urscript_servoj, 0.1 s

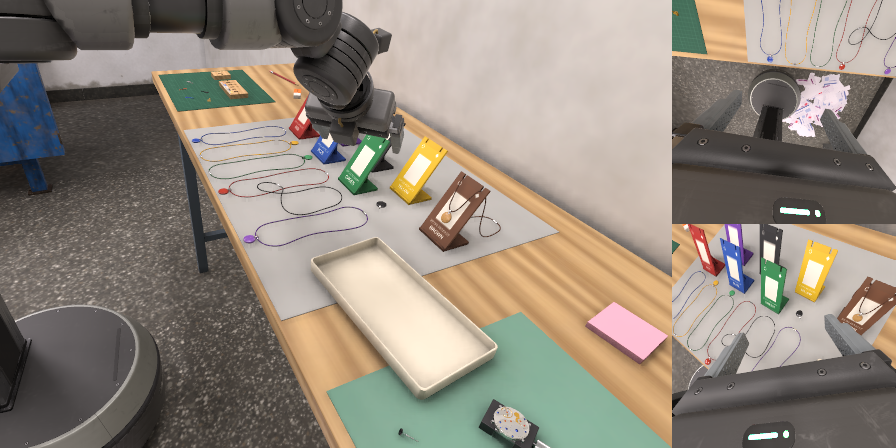R joints 108 50 -113 72 -40 31 -103, 703 -358 1034, 44 55 -71, 79 -62 0, 106. L joints 152 -6 -133 97 -29 55 -159, 456 2 1152, 0 0 -100, 0 -100 0, 110. Torso joints 694. Camera 446 -924 1301, 31 76 -57, 94 -33 7
servoj([1.8769, 0.8650, -1.9667, 1.2573, -0.6931, 0.5445, -1.7970]) # right
rq_move(9) # right
servoj([2.6454, -0.1124, -2.3214, 1.6998, -0.5075, 0.9546, -2.7800]) # left
rq_move(0) # left
set_torso([0.694])

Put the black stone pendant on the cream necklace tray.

servoj([1.7786, 0.7717, -1.9634, 1.1265, -0.6258, 0.5600, -1.8094]) # right
rq_move(102) # right
servoj([2.6446, -0.1125, -2.3222, 1.6988, -0.5074, 0.9550, -2.7809]) # left
